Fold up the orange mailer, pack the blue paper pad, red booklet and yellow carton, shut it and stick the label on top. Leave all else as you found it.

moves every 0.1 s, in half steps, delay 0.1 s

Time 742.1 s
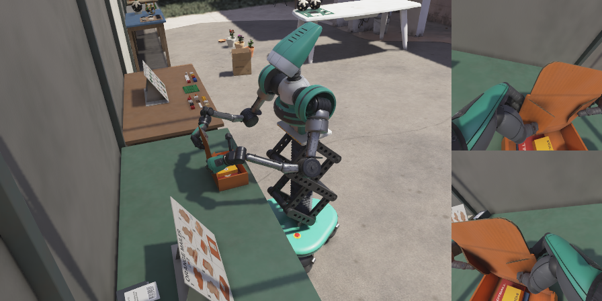C532 R452737649536558427407513465003t515523623i522542623m505541622r490542556l478542551e518744740 L466738610477558578594492533019t517481624i521446625m502447625r488446621l472445609e579738585

Rt500532488i495489494r500501500 L536474439489504521500t498514500i499470497m502468498r501476499l500477500
L526450446484502529500t499513500i499480499m501482500r500482500l501482500
L512424471477502538500t500506500i499493500m502491500r500491500l501487500
L498408496471504542500t500501500m501499501
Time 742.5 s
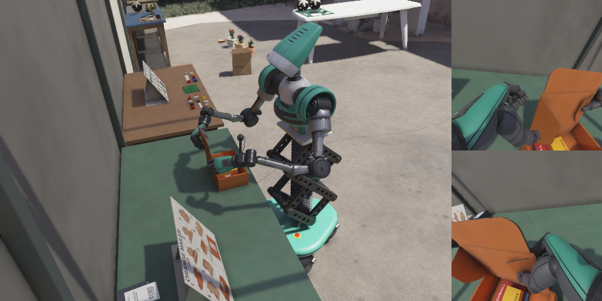C532 R452737649536558427407513465003t516524623i522542623m506541622r490543556l478542551e518744740 L473730598467561572594513531065t515495624i521415624m503417624r488419621l472419610e589737581

Rt499531489i495489494m498490494 L489402511469504546500t500497500i500502501m501500501
L487404513471504548500t500495501
L487410513469504546500t500495500
Rt498531489i496490495 L485414513469504546500
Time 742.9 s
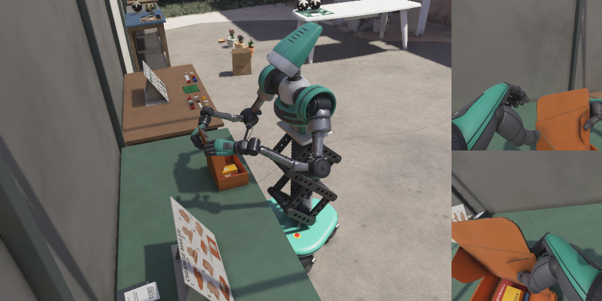C532 R452737649536558427407513465003t515524623i523542623m506541622r490543556l478542551e518744740 L470709600448561560584551521061t515493625i521416625m504416625r488416621l473414610e588736580

L481418515469504546500
L477424518469502546500
L469436522469502546500
Rt497531488i496489494 L464450527469502546500
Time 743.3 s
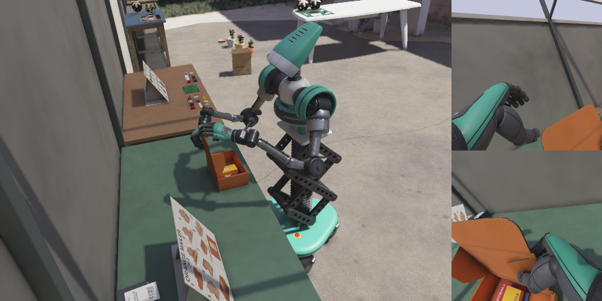C532 R452737649536558427407513465003t515524623i521542623m506542622r490543556l478542551e518744740 L466691603429552547561579504058t515490624i521416625m504417625r488416621l473414610e583736581

L451474540471500542500
L442498558474498536500
Ri496491495 L444514584483498521500
L453518606495498508500e458522561
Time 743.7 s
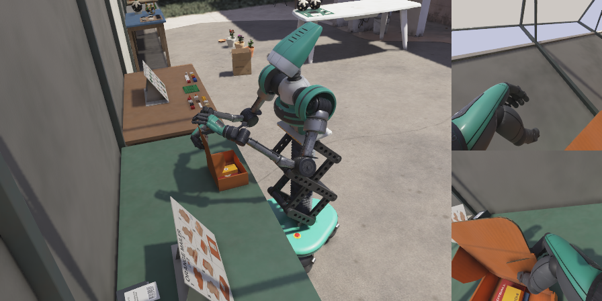C532 R452737648536558427407513465003t515524623i522542623m506541622r490543556l478542551e518744740 L455686614416538538536592486058t515490624i521416625m504417625r488416621l473414610e574737587

Rt497531488i496492496 L460516613e457524575
L463514607e461518569
L477510566e477508538
Rt496531488i496493496 L491506521
